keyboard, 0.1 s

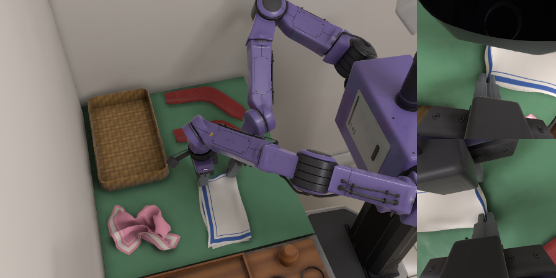R 75 1167 804, -35 91 -20, -25 12 96, 4. L -10 1168 774, 4 100 -8, 25 -9 -96, 5. Base. Camera 1976, 0 78 62, 100 -1 0

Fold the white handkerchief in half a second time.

R> d3 r11 s13 i1 z2 L> d3 r11 s13 i1 l1
